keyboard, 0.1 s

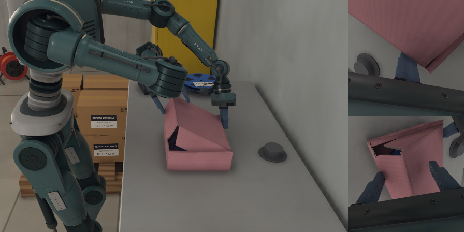R 35 596 1176, 48 88 2, 88 -48 6, 84. L 223 686 1204, 13 91 -39, -29 41 86, 0. Base. Camera 743, 3 48 88, 100 -5 0

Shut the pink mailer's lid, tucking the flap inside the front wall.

R> d2 f2 w1 x8
